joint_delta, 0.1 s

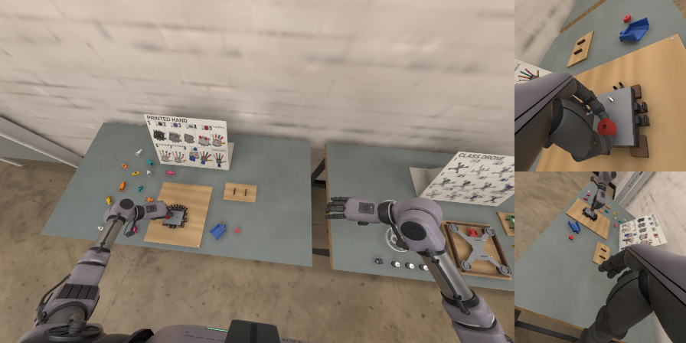R joints -12 54 130 82 -76 -48, 340 -300 299, 0 0 -100, 18 98 0, 96, tips 15 -12 123, 26 105 124, 5 106 125, -16 106 122, -40 102 103. L joints -10 42 73 86 -62 -92, 303 478 49, 1 1 -100, -47 88 0, 9, tips 15 -30 124, 22 -62 125, 5 -45 63, -12 -43 56, -28 -40 51. Torso joints 705. Base. Camera 218 6 944, 39 4 -92, 11 -99 0

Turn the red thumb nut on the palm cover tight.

R499502500502502500500t500500500i500500500m500500500r500500500l500500500 L623452393393282273491t502487496i499513496m500500501r500500500l500500500 B500500500
